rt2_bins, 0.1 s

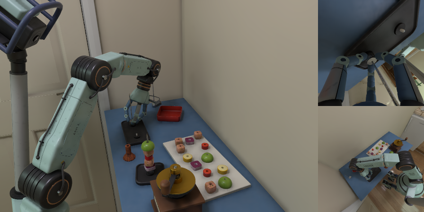R 381 229 32, -45 -6 -89, -89 -11 45, 23, tips 0 -19 146, 17 10 146, -17 10 147. Base. Camera -15 -738 605, 43 79 -44, 86 -51 -5

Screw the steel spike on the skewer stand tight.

0 128 128 128 128 128 125 241 128 129 128 126 127 127 129 127 127 128 128 128
